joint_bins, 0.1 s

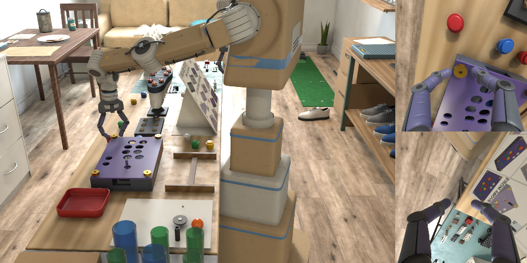R joints 103 68 -118 138 -76 -9 114, 238 -369 162, 0 0 -100, 72 69 0, 36, tips 0 -27 146, 0 26 147. L joints 67 13 -49 24 -80 -40 129, 495 280 73, 0 0 -100, -77 -64 0, 34, tips 0 26 146, 0 -25 146. Torso joints 590. Base. Camera -314 1497 749, 32 -84 -43, -94 -35 -2

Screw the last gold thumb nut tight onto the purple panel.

128 128 128 128 128 128 128 73 128 128 128 128 128 128 128 128 128 128 128 128 128 68 128 128 128 128 128 128 128 128 128 128
